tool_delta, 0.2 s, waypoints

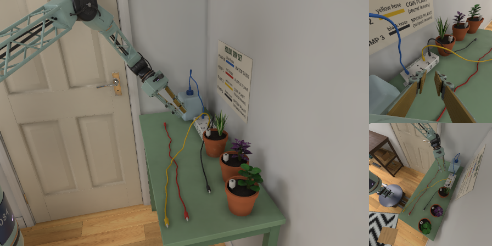R -39 644 1350, 67 68 -31, -60 24 -76, 30. Camera 776, -1 47 88, 100 3 0

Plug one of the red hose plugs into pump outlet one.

R472499457476456533500
